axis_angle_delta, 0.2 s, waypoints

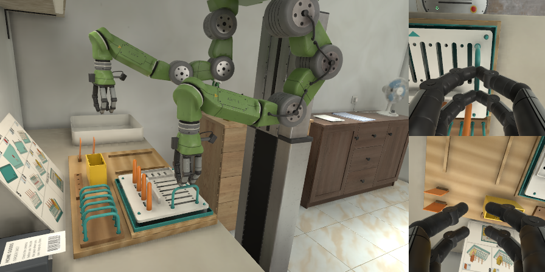R 520 -281 1051, 0 0 -100, -26 97 0, 21, tips 19 -18 147, 18 19 146, -18 18 147, -18 -19 146. L 353 157 920, 0 0 -100, 0 100 0, 0, tips 18 4 146, 18 -7 146, -18 -5 146, -18 4 146. Base. Camera 653 816 1274, -45 -85 -28, -89 45 7

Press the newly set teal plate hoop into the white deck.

right position: 0.0 0.0 0.0; gripper: 2.1; index: 0.0 -0.1 0.0; middle: 0.0 0.0 -0.1; ring: 0.0 0.0 0.0
left position: 1.5 -0.9 3.9; rotation: 0.59 -0.33 0.74 0.7; thumb: 0.0 -0.5 -0.2; index: 0.0 0.8 -0.3; middle: 0.0 0.7 -0.3; ring: 0.0 -0.6 -0.2
base: 0.0 0.0 0.0
